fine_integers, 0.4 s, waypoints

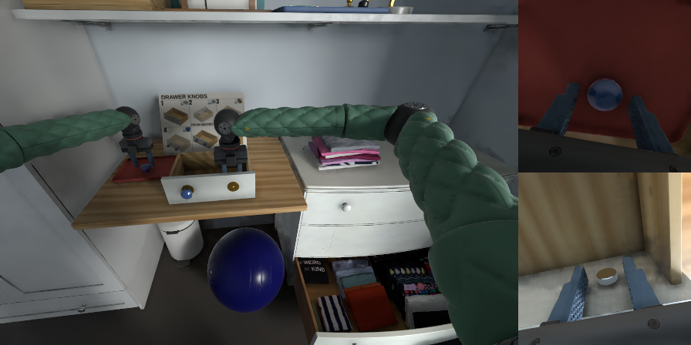R 758 -92 82, 0 0 -100, -14 -99 0, 40. L 1008 261 42, 0 0 -100, -20 -98 0, 56. Base. Camera 151 -23 534, 78 -22 -58, -27 -96 0
75849,-9237,8180,-31330,2279,77,4040,100759,26089,4208,31245,-3168,-26,5622,0,0,0

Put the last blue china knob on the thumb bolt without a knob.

75393,-9193,6754,-31316,2288,10,4040,100794,26016,3072,31248,-3165,17,5622,-8,-54,0
